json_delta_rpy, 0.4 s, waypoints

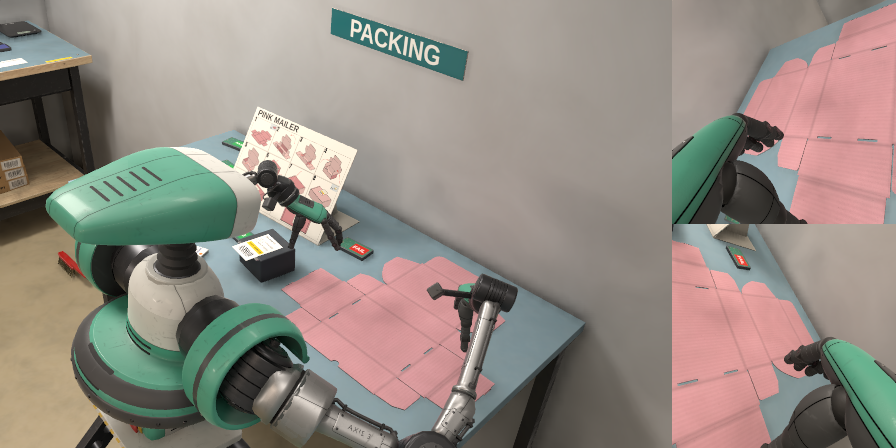R 546 -254 1033, 6 6 -100, 71 70 9, 96, tips 15 -12 123, 21 106 124, 4 106 125, -13 107 122, -28 104 102. L 516 197 997, 7 -8 -100, -70 71 -10, 96, tips 15 12 123, 21 -106 124, 4 -106 125, -13 -107 122, -28 -104 102. Base. Camera -356 -798 1911, 58 61 -54, 75 -66 6

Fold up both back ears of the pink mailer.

{"right": {"position": {"x": -0.7, "y": 1.3, "z": 0.8}, "rotation": {"roll": -0.1, "pitch": -0.1, "yaw": 0.0}, "thumb": {"thumb_x": -0.1, "thumb_y": 0.1, "thumb_z": 0.0}, "ring": {"ring_x": 0.0, "ring_y": -0.1, "ring_z": 0.0}, "little": {"little_x": 0.0, "little_y": -0.1, "little_z": 0.0}}, "left": {"position": {"x": -0.8, "y": 1.3, "z": 0.2}, "rotation": {"roll": -0.1, "pitch": 0.0, "yaw": 0.0}}, "base": {"forward": 44.5, "left": -71.8, "turn_left": 2.5}}
